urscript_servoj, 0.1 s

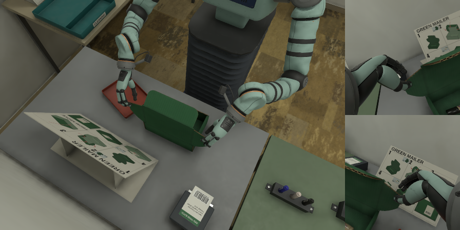R joints 33 28 -18 100 50 -74 64, 576 -140 208, 19 43 -88, 98 -5 19, 21, tips 13 24 105, 17 58 105, 4 57 105. L joints 29 24 -12 105 47 -80 64, 565 159 208, 22 -41 -88, -98 -12 -18, 23, tips 13 -21 104, 18 -56 106, 4 -57 105. Torso joints 299. Base. Camera 891 225 983, -39 -24 -89, -51 86 -1
servoj([0.5814, 0.4964, -0.3205, 1.7515, 0.8763, -1.2874, 1.1141]) # right
rq_move(188) # right
set_thumb([0.013, 0.024, 0.105]) # right
set_index([0.017, 0.058, 0.105]) # right
set_middle([0.004, 0.057, 0.105]) # right
servoj([0.5032, 0.4212, -0.2098, 1.8262, 0.8244, -1.3918, 1.1221]) # left
rq_move(183) # left
set_thumb([0.013, -0.021, 0.104]) # left
set_index([0.018, -0.056, 0.106]) # left
set_middle([0.004, -0.057, 0.105]) # left
set_torso([0.299])
set_base([0.000, 0.000, 0.0000])

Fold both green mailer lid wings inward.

servoj([0.5699, 0.4735, -0.3406, 1.7242, 0.8391, -1.2429, 1.0938]) # right
rq_move(212) # right
set_thumb([0.013, 0.029, 0.105]) # right
set_index([0.017, 0.054, 0.105]) # right
set_middle([0.004, 0.052, 0.105]) # right
servoj([0.4822, 0.3997, -0.2296, 1.8101, 0.7720, -1.3464, 1.1133]) # left
rq_move(208) # left
set_thumb([0.012, -0.025, 0.104]) # left
set_index([0.018, -0.050, 0.106]) # left
set_middle([0.004, -0.052, 0.105]) # left
